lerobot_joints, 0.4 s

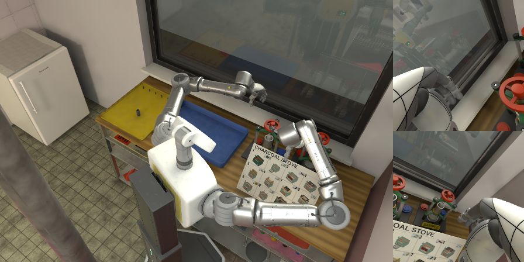R joints 81 65 -39 116 -104 102 -117, 533 -177 1255, 0 0 -100, 100 0 0, 104, tips 9 -10 133, 25 112 135, 6 113 135, -11 113 131. L joints 71 63 -55 110 60 -78 62, 711 242 1157, 2 -2 -100, -100 2 -2, 59, tips 12 -13 134, 25 -89 135, 7 -88 135, -11 -44 71. Torso joints 771. Base. Camera -354 -675 2407, 39 55 -74, 82 -58 -1
{"right_j1.pos": 81.3, "right_j2.pos": 65.3, "right_j3.pos": -38.8, "right_j4.pos": 116.1, "right_j5.pos": -103.8, "right_j6.pos": 102.1, "right_j7.pos": -117.1, "right_grip.pos": 100, "right_thumb_x.pos": 8.8, "right_thumb_y.pos": -10.0, "right_thumb_z.pos": 133.1, "right_index_x.pos": 24.9, "right_index_y.pos": 112.3, "right_index_z.pos": 134.9, "right_middle_x.pos": 6.5, "right_middle_y.pos": 112.7, "right_middle_z.pos": 135.3, "right_ring_x.pos": -11.3, "right_ring_y.pos": 113.1, "right_ring_z.pos": 131.3, "left_j1.pos": 70.5, "left_j2.pos": 63.4, "left_j3.pos": -55.1, "left_j4.pos": 110.4, "left_j5.pos": 60.2, "left_j6.pos": -78.5, "left_j7.pos": 61.6, "left_grip.pos": 57, "left_thumb_x.pos": 12.4, "left_thumb_y.pos": -12.8, "left_thumb_z.pos": 134.2, "left_index_x.pos": 25.3, "left_index_y.pos": -88.6, "left_index_z.pos": 135.3, "left_middle_x.pos": 7.1, "left_middle_y.pos": -88.3, "left_middle_z.pos": 135.0, "left_ring_x.pos": -10.8, "left_ring_y.pos": -43.6, "left_ring_z.pos": 71.0, "t1.pos": 771.1, "forward.pos": 0.0, "left.pos": 0.0, "turn_left.pos": 0.0}

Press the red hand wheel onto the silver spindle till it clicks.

{"done": true}
